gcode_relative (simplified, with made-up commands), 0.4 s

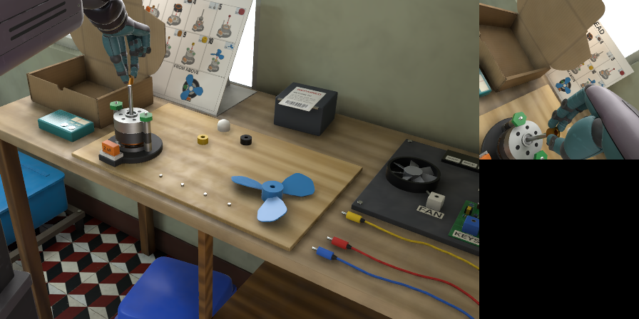R 474 -2 184, 8 -10 -99, 99 8 7, 9, tips 15 31 124, 23 53 125, 6 56 126, -10 43 56, -22 41 51. Base. Camera -455 -411 583, 84 16 -51, 20 -98 3

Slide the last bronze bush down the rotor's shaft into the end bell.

G91 G1 X-0.6 Y1.1 Z-0.5 A-4.2 B-1.9 C-0.1 S0.0
